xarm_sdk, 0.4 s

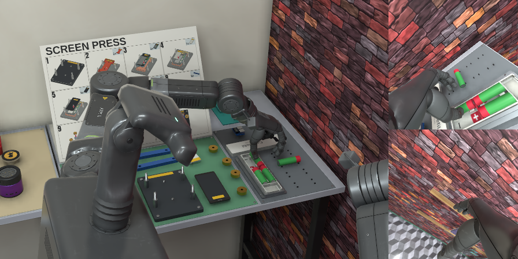R 535 -172 242, 0 0 -100, 100 0 0, 96, tips 15 -12 123, 21 106 124, 4 106 125, -13 107 122, -28 104 102. L 585 449 36, 4 0 -100, -100 0 -4, 46, tips 15 -15 125, 24 -76 126, 7 -76 126, -10 -40 66, -21 -39 59. Base. Camera -88 -788 1017, 29 78 -55, 94 -34 1
right.set_servo_cartesian([535.4, -171.8, 241.9, -180.0, 0.0, 90.0])
right.set_gripper_position(850)
right.move_thumb(14.9, -12.0, 123.1)
right.move_index(21.1, 105.6, 124.2)
right.move_middle(3.9, 106.3, 125.3)
right.move_ring(-12.6, 106.7, 121.6)
right.move_little(-28.1, 104.3, 102.2)
left.set_servo_cartesian([584.8, 448.7, 35.7, -177.9, 0.1, -90.1])
left.set_gripper_position(407)
left.move_thumb(14.6, -15.0, 124.9)
left.move_index(24.2, -75.8, 125.5)
left.move_middle(6.7, -76.0, 125.5)
left.move_ring(-9.8, -40.1, 65.7)
left.move_little(-21.0, -39.4, 59.3)
base.move(0.0, 0.0, 0.0)

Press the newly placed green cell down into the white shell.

right.set_servo_cartesian([538.0, -170.2, 241.4, -179.8, 0.1, 90.0])
left.set_servo_cartesian([598.7, 445.2, 59.1, -177.6, -1.2, -72.7])
left.set_gripper_position(328)
left.move_thumb(16.3, -21.0, 124.8)
left.move_index(24.2, -75.9, 125.5)
left.move_ring(-9.8, -40.1, 65.9)
left.move_little(-20.7, -39.4, 59.3)
base.move(0.1, 0.0, 0.0)
